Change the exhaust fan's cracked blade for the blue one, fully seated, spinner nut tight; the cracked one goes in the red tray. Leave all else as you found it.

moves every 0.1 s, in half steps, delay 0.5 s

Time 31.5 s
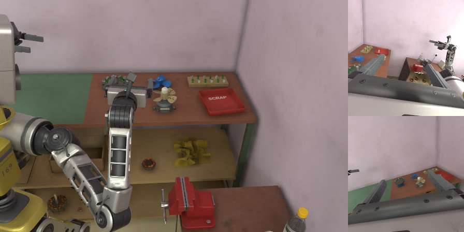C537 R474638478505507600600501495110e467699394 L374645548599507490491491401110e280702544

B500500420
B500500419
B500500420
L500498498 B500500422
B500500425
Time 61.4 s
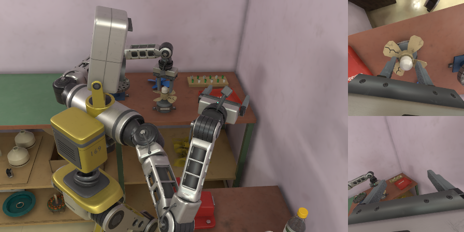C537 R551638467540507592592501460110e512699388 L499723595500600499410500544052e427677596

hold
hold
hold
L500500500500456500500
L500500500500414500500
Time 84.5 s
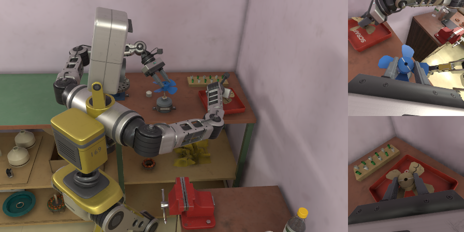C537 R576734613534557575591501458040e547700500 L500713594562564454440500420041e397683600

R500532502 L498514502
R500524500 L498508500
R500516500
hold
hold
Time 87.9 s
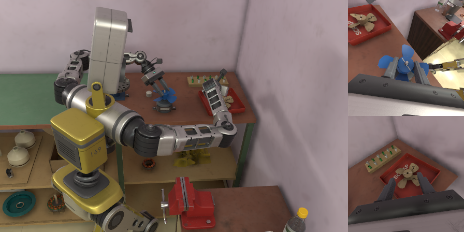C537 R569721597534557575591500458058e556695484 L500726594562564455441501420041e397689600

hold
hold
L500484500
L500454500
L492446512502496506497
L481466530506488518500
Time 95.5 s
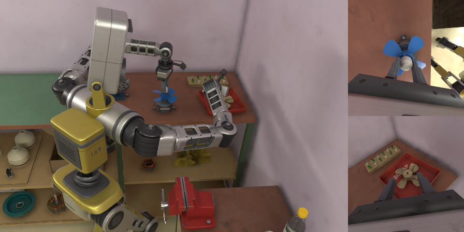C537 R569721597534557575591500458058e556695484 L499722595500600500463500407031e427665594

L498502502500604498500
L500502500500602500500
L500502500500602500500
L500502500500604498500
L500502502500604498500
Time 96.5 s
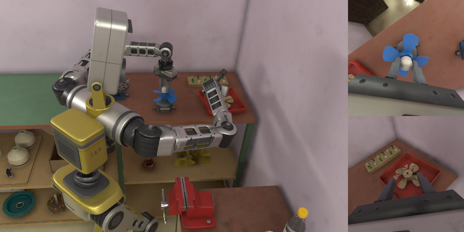C537 R569721597534557575591500458058e556696484 L499722595500600500426500568031e427670595

hold
L500502500500500500521
L500502500500492500500
L500500500500452500500
L500498500500412500500
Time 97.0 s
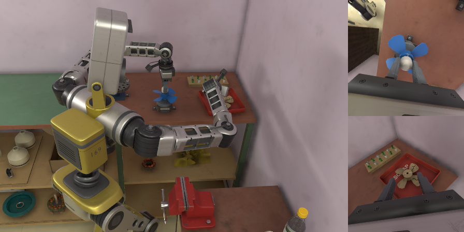C537 R569721597534557575591500458058e556696484 L499722595500600500483500599031e427670595

L500498500500392500500
L500500500500388500500
L500500500500388500500
L500500500500390500500e500488498
L502500500500390500500
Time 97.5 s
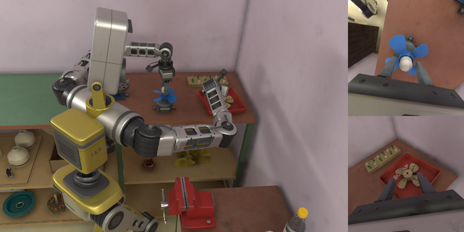C537 R569721597534557575591500458058e556696484 L499723595500600500469500595052e427670595

L500500500500388500500
L500500500500388500500
L500498500500388500500
L500500500500388500500e498484496
L500500500500388498500
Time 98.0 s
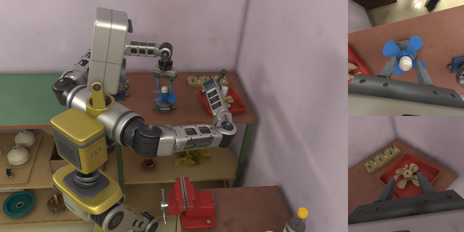C537 R569721597534557575591500458058e556696484 L499723595500600500403500523052e427668594

L500500500500390500500
L500500500500390500500
L500500500500388500500
L500498500500388500500
L500500500500388500500
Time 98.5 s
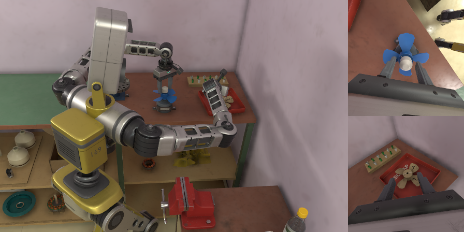C537 R569721597534557575591500458058e556696484 L499723595500600500432500427052e427666594

L500500500500388500500e500482494
L500500500500390500500
L500500500500390500500
L500500500500388500500
L500500500500388500500
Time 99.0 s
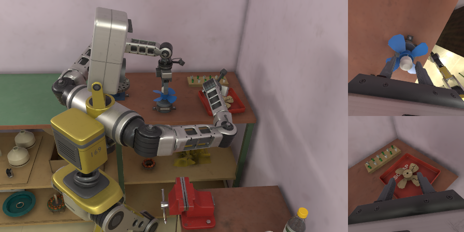C537 R569721597534557575591500458058e556696484 L499722595500600500528500404052e427663593

L500498500500388500500
L500500500500388500500e502480490
L500500500498390500500
L500498500498390500500
L500500500500388500500
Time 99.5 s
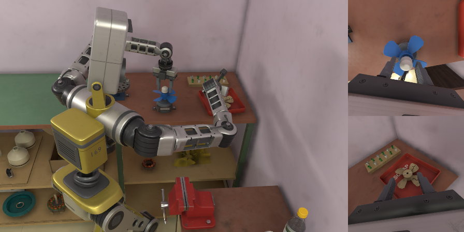C537 R569721597534557575591500458058e556696484 L499722595500600500597500477052e427659592

L500500500500396500460
L500500498500436500460
L500500500500476500465
hold
hold
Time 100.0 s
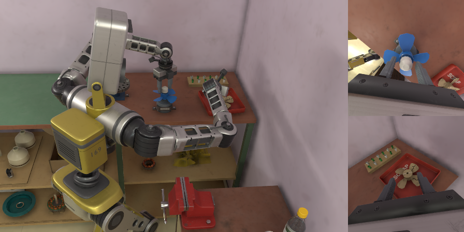C537 R569721597534557575591500458058e556696484 L499722595500600499569500572052e428655589

hold
hold
L500500500500548500500
L500500500500594500500
L500500500500610500500
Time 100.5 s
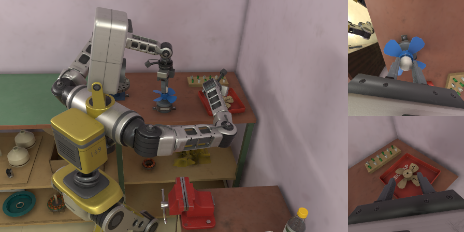C537 R569721597534557575591500458058e556696484 L499722595500600500526500597031e428653588

L500500500500610500500e498512506
L500500500500612500500
L500500500500612500500
L500500500500612498500
L500500500500612498500
L500500500500612500500
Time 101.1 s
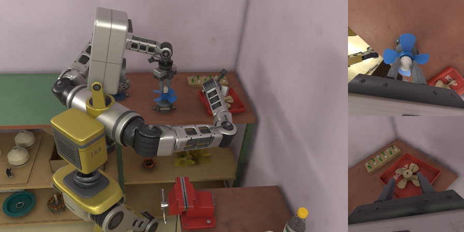C537 R569721597534557575591500458058e556696484 L499722595500600500572500569031e428655590

L500500500500610498500
L500500500500610498500e496506504
L498500500500612500500
L498500500500612500500
L498500500500612500500
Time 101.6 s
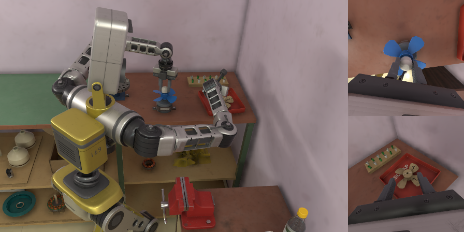C537 R569721597534557575591500458058e556696484 L499722595500600500592500462031e427660592

L498500500500612500500
L498500500500612500500
L498500500500612500500
L498500500500610500500
L498500502500610500500
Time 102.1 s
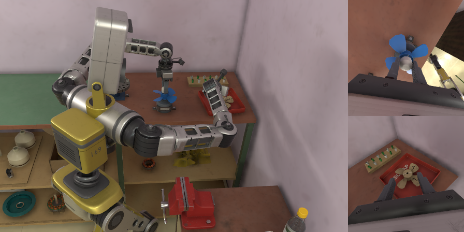C537 R569721597534557575591500458058e556696484 L499722595500600500524500403031e427663593

L498500502500612500500e498504502
L498500502500612500500
L500500502500612500500
L500500502500612500500
L500500502500612500500
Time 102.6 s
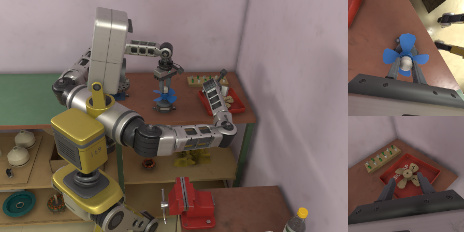C537 R569721597534557575591500458058e556696484 L499723595500600500422500438031e427667594

L500500502500610500500
L500500502500610500500
L500500502500612500500
L500500502500604500500e500502500
L500500500500566500500
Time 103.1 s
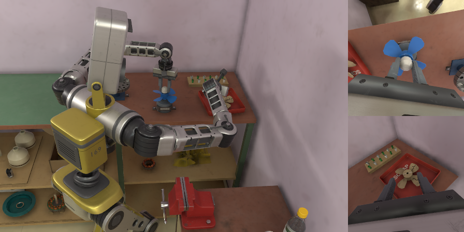C537 R569721597534557575591500458058e556695484 L499723595500600500404500527031e427669595

hold
L500500500500504500500
hold
L500500500500500500521
hold
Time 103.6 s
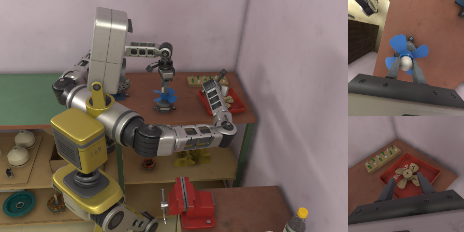C537 R569721597534557575591500458058e556696484 L499723595500600500479500598031e427671595

L500500500500492500500
L500500500500454500500
L500500500500412500500
L500500500500394500500
L502500500500390500500e498490498
L502500500500388500500
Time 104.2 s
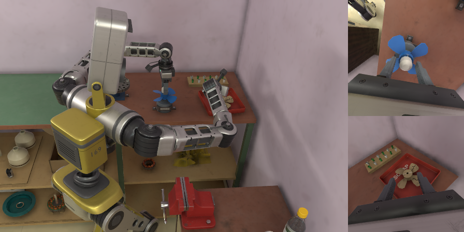C537 R569721597534557575591500458058e556696484 L499723595500600500483500599052e427671595

L500500500500388500500
L500500500500388500500
L500498500500388500500e496490498
L500498500500390500500
L500500500500390500500
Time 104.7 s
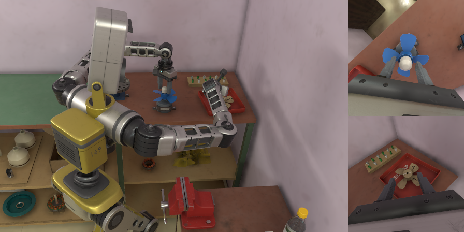C537 R569721597534557575591500458058e556695484 L499723595500600500427500569052e427670595

L500502500500388498500e498486498
L500500500500388498500
L500498500498390500500
L500500500498390500500
L500500500500388500500
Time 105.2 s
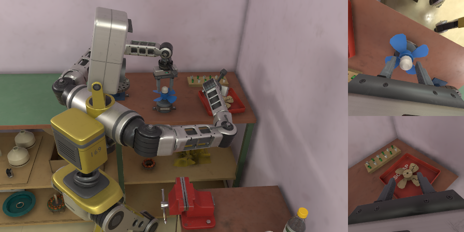C537 R569721597534557575591500458058e556696484 L499722595500600500408500462052e427667594

L498500500500388500500
L500500500500388500500e502482494
L500500500500388500500
L500500500500390500500
L500500500498390500500
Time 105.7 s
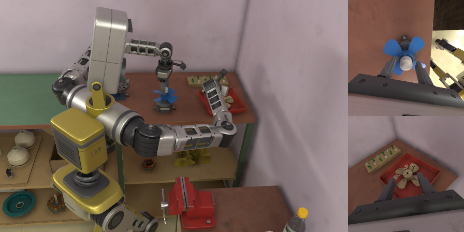C537 R569721597534557575591500458058e556695484 L499723595500600500486500401052e427665594

L500500500498388500500
L500500500500388500500
L500500498500390502500e506482490
L500498498500390502500
L500500500500388500500
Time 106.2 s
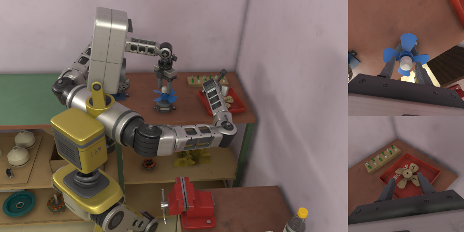C537 R569721597534557575591500458058e556695484 L499723595501600500572500431052e427661592

L500500502500388500500
L500500500500390500500
L502500500500396500460
L500500500500434500460e502486492
L500500500500476500460
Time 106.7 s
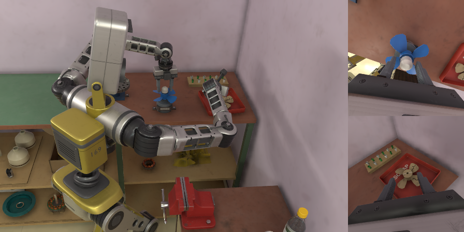C537 R569721597534557575591500458058e556696484 L499723595500600500593500537052e428657591

L500500500500498500490
L500500500500502500490
L500500500500500500490
hold
hold
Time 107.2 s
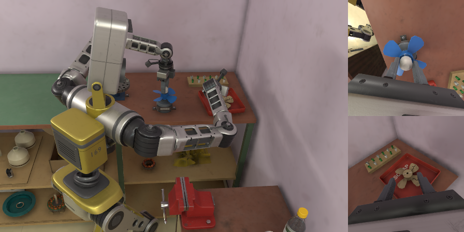C537 R569721597534557575591500458058e556696484 L499723595500600500531500595035e428653588

hold
L500500500500548500500
L500500500500594500500
L500500500500610500500
L500500500500610500500
L500500500500610500500
L500500500500612500500
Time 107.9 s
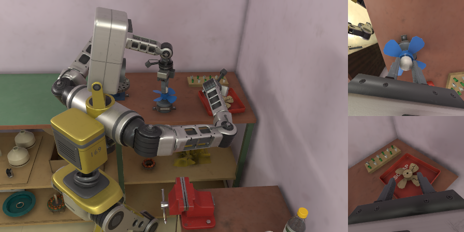C537 R569721597534557575591500458058e556696484 L499723595500600500531500595031e429653588

L500500500500612500500e498508504
L500500500500612500500
L500500500500612500500
L500500500500610500500
L500500500500610500500
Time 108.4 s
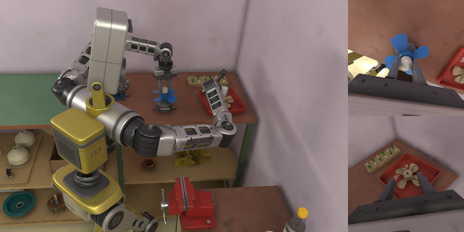C537 R569721597534557575591500458058e556696484 L499723595500600500594500533031e427658591

L500500500500612500500
L500500500500612500500
L500500500502612500500
L500500500502612500500
L500500500500612500500e498506502
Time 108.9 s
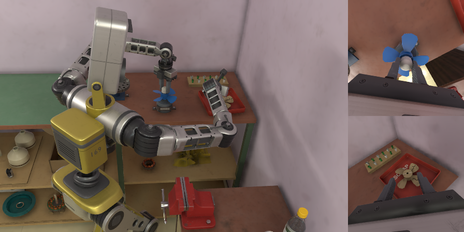C537 R569721597534557575591500458058e556696484 L499723595500600500569500428031e427661592

L500500500500612500500
L500500500500610498500
L500500500500610498500
L500500500502612500500
L500500500502612498500
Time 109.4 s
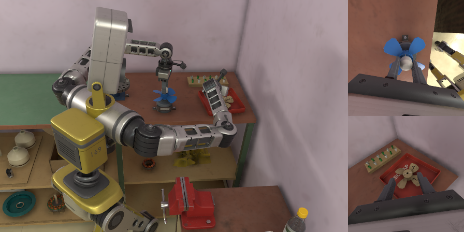C537 R569721597534557575591500458058e556696484 L499723595500600500472500404031e427665594

L500500500500612498500
L500500500500612500500e498502500
L500500500500612498500
L500500500500612498500
L500500500500610498500
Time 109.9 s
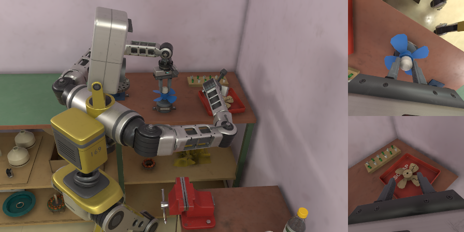C537 R569721597534557575591500458058e556695484 L499723595500600500403500476031e427668594

L500500500500610500500
L500500500500604500500
L500500500500566500500
L500500500500524500500
hold
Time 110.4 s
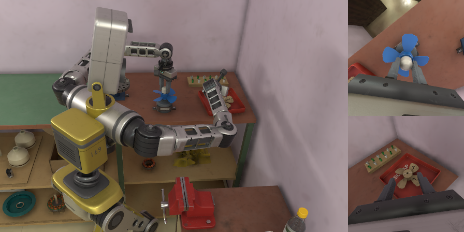C537 R569721597534557575591500458058e556696484 L499723595500600500430500572031e427670595

hold
L500500500500500500521
L500500500500492500500
L500500500500454500500
L500500500500412500500e498488498
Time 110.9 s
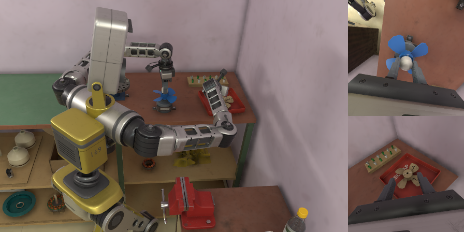C537 R569721597534557575591500458058e556696484 L499723595500600500483500599031e427671595

L500500500500392500500
L500498500500390500500
L500500500498390500500
L500500500498388498500
L500500500500388500500
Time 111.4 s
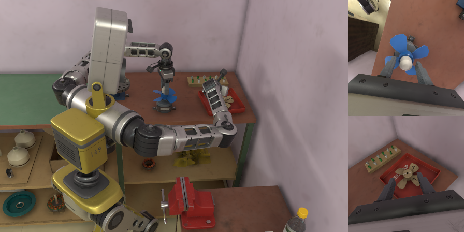C537 R569721597534557575591500458058e556696484 L499723595500600500461500592052e427671595

L500500500500388500500
L500500500500388500500e500488498
L500500500500390500500
L500498500500390500500
L500500500500388500500
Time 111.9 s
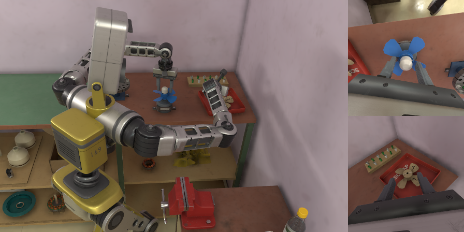C537 R569721597534557575591500458058e556696484 L499723595501600500401501513052e426669595

L500500500500388500500e500486496
L500500500498390500500
L500500500500388500500
L500500500500388500500
L500500500500390500500
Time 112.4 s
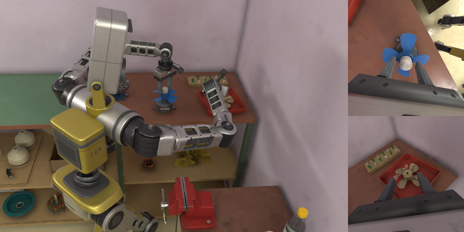C537 R569721597534557575591500458058e556695484 L499723595500600500439500421052e427667594

L500500500500390500500e500482494
L500500500500388500500
L500498500500388500500
L500500500500388500500
L500500500500388500500
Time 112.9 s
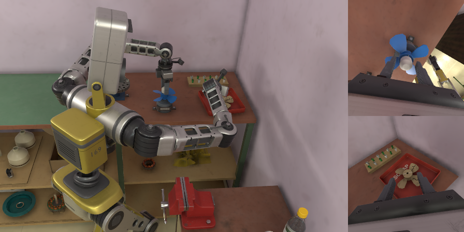C537 R569721597534557575591500458058e556696484 L499723595500600500528500404052e427664593

L500500498500390500500
L500500500500390500500e500482492
L500500500498388500500
L500500500498388500500
L500500500500390500500
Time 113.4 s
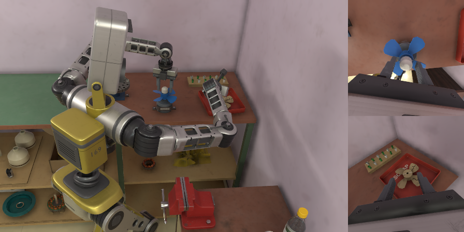C537 R569721597534557575591500458058e556696484 L499723595500600500599500486052e427660592

L500500500500396500460
L500500500500434500460
L500500500500478500460
L500500500500498500490
L500500500500500500490
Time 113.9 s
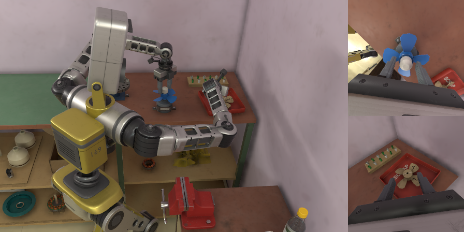C537 R569721597534557575591500458058e556696484 L499723595500600500562500578052e428656590

L500500500500500500490
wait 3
L500500500500546500500
L500500500500594500500e498510506
L500500500500610500500
L500500500500610500500
L500500500500612500500
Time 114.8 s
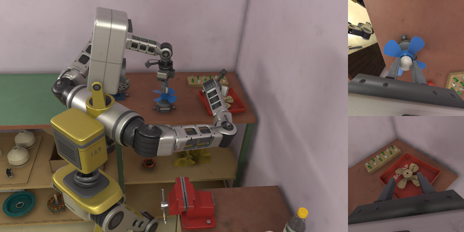C537 R569721597534557575591500458058e556696484 L499723595500600500527500596031e428654589

L500500500500612500500
L500500500500612500500
L500500500500612500500
L500500500500610500500
L500500500500610500500e500508502
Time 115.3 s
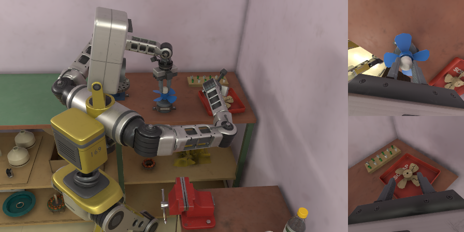C537 R569721597534557575591500458058e556696484 L499723595500600500590500543031e427657591

L500500500500612498500
L500500500500612498500
L500500500500612500500
L500500500500612500500
L500500500500612498500
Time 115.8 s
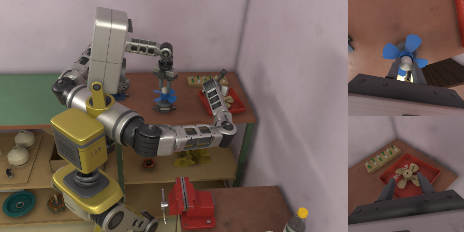C537 R569721597534557575591500458058e556696484 L499723595500600500582500443031e427662592

L498500500500610498500
L498500500500610500500e498504502
L500500500500612500500
L500500500500612500500
L500500500502612500500
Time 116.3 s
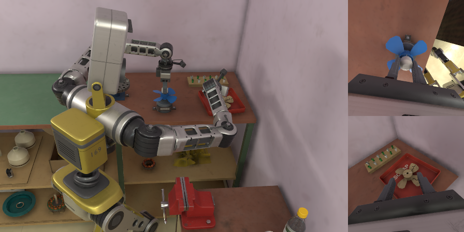C537 R569721597534557575591500458058e556696484 L499723595500600500492500400031e427665593

L500500500500612498500
L500500500500612498500
L500500500500612498500
L500500500500612498500e496504502
L500500500500610498500
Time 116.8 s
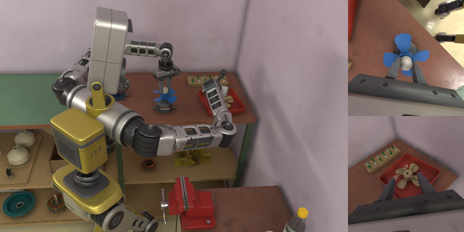C537 R569721597534557575591500458058e556695484 L499723595500600500410500456031e427667594

L500500500500610498500
L500500500500612498500
L500500500500604500500
L500500500500566500500
hold
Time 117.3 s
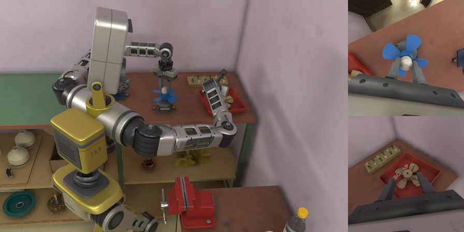C537 R569721597534557575591500458058e556696484 L499723595500600500417500556031e427670595

L500500500500504500500
hold
L500500500500500500522
hold
L500500500500492500500
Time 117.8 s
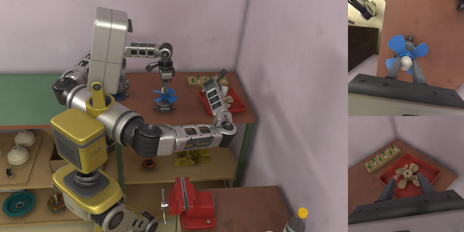C537 R569721597534557575591500458058e556696484 L499723595500600500483500599031e427672595

L500500500500454500500
L500500500500414500500e498488498
L500500500500394500500
L500500500500390500500
L500500500500388500500
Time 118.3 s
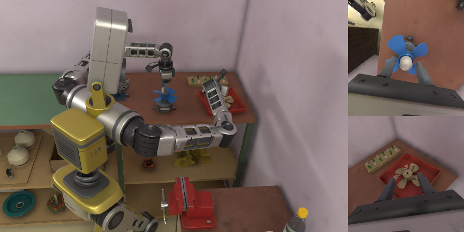C537 R569721597534557575591500458058e556696484 L499723595500600500483500599053e427672595

L500500500500388500500
L500500500498390500500
L500500500498390500500
L500500500500390500500e498488498
L500500500502390500500
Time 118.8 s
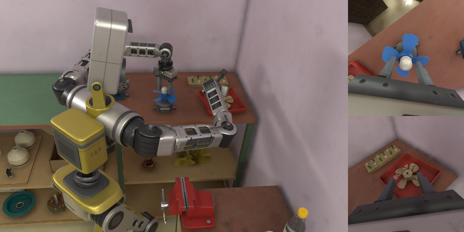C537 R569721597534557575591500458058e556696484 L499723595500600500415500553053e427670595

L500500500500388500500
L500500500500388500500
L500500500500390500500e500486496
L500500500500390500500
L500500500500390500500
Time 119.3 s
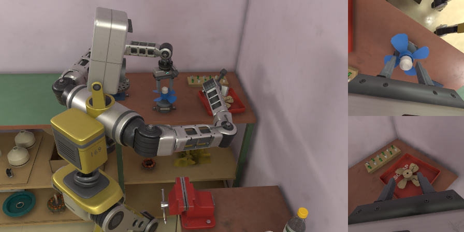C537 R569721597534557575591500458058e556696484 L499723595500600500411500454053e427668594

L500500500500390500500
L500500500500390500500
L500500500500388500500
L500500500500388500500e500482494
L500500500500390500500
